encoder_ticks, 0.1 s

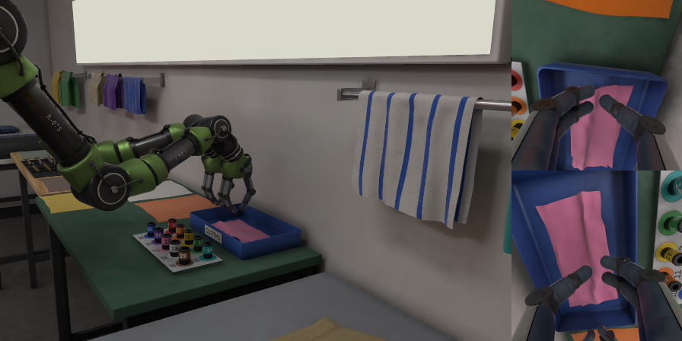R joints -15 28 84 -11 -73 -164, 676 -89 101, 0 0 -100, -100 4 0, 10, tips 0 -14 145, 12 13 147, -12 13 146. L joints -16 31 76 -13 -69 -161, 696 63 85, 0 0 -100, 100 3 0, 6, tips 0 12 145, 12 -11 147, -12 -11 147. Torso joints 647. Base. Camera 28 -1207 487, 52 83 -21, 85 -53 0
1882,2361,3008,1919,1216,185,10,0,-14,145,12,13,147,-12,13,146,1861,2404,2908,1905,1266,212,6,0,12,145,12,-11,147,-12,-11,147,647,0,0,2048

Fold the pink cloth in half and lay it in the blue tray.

1882,2361,3008,1920,1216,185,10,0,-14,145,12,13,147,-12,13,146,1846,2433,2831,1898,1311,227,6,0,12,146,12,-11,147,-12,-11,147,647,0,0,2048
